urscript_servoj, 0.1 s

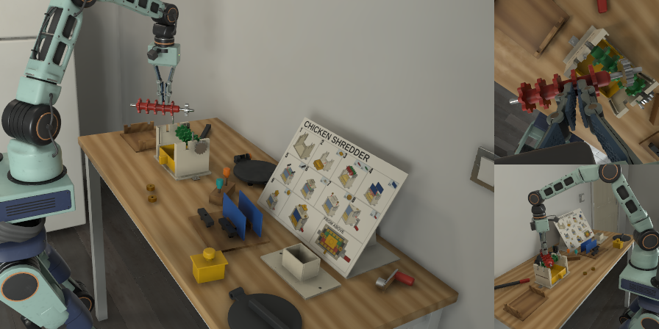R joints -33 25 -8 87 4 68 -31, 492 241 228, 0 1 -100, 83 -56 0, 5. Torso joints 379. Base. Camera -181 -1383 827, 48 77 -43, 86 -50 7
servoj([-0.5808, 0.4352, -0.1401, 1.5198, 0.0698, 1.1860, -0.5436])
rq_move(245)
set_torso([0.379])
set_base([0.000, 0.000, 0.0000])

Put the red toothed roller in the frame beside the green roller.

servoj([-0.5760, 0.4121, -0.2150, 1.5582, 0.0975, 1.1748, -0.2722])
rq_move(255)
